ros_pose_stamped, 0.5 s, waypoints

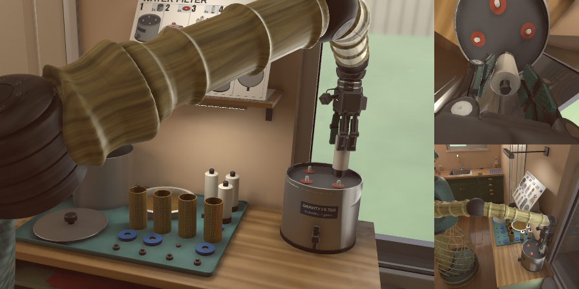R 964 -497 277, 0 0 -100, 91 42 0, 52. Base. Camera -293 -593 631, 89 33 -30, 36 -93 3
pose: {position: {x: 0.9635, y: -0.4970, z: 0.2768}, orientation: {x: -0.539, y: -0.842, z: 0.001, w: 0.001}}
gripper: {position: 0.0522}
base: {forward: 0.0000, left: 0.0000, turn_left: 0.000}

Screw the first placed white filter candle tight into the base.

pose: {position: {x: 0.9630, y: -0.4974, z: 0.2772}, orientation: {x: -0.045, y: -0.999, z: 0.001, w: 0.000}}
